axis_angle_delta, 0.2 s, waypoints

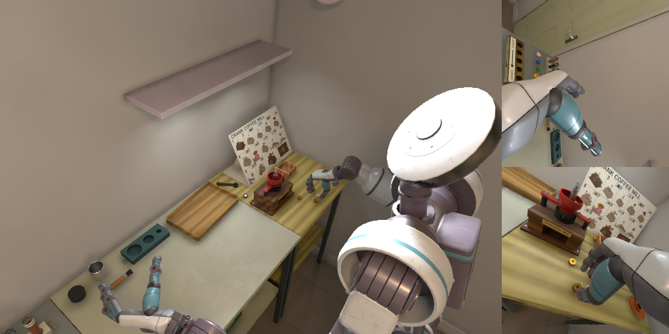R 489 -437 865, 2 1 -100, 99 -13 2, 41, tips 21 27 153, 34 89 155, 9 88 154. L 540 543 1252, 88 -47 11, -47 -80 36, 119, tips 21 14 152, 30 -130 154, 6 -130 154. Base. Camera 38 754 2001, 46 -63 -63, -79 -62 4

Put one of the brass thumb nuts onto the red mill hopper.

right position: -0.5 -0.1 -1.0; rotation: -0.19 0.88 -0.44 1.3; gripper: 3.6; thumb: 0.1 0.4 0.0; index: 0.0 -0.2 0.0; middle: 0.0 -0.2 0.0
left position: 0.0 0.0 -0.1
base: 0.0 0.0 0.0
